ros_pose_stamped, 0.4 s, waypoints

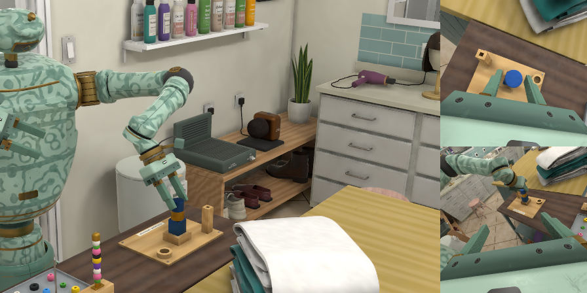R 399 -53 271, 38 82 -43, 88 -47 -12, 110. L 607 238 120, 51 24 -82, 42 -91 0, 47. Camera 1917 -621 822, -75 57 -33, 59 80 4
right_pose: {position: {x: 0.3990, y: -0.0527, z: 0.2709}, orientation: {x: -0.739, y: -0.408, z: -0.432, w: 0.317}}
right_gripper: {position: 0.1100}
left_pose: {position: {x: 0.6070, y: 0.2379, z: 0.1201}, orientation: {x: -0.932, y: -0.208, z: -0.290, w: 0.065}}
left_gripper: {position: 0.0472}

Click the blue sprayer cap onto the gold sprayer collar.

right_pose: {position: {x: 0.3990, y: -0.0524, z: 0.2704}, orientation: {x: -0.739, y: -0.408, z: -0.432, w: 0.317}}
left_pose: {position: {x: 0.6030, y: 0.2359, z: 0.1321}, orientation: {x: -0.932, y: -0.211, z: -0.286, w: 0.066}}
left_gripper: {position: 0.0532}
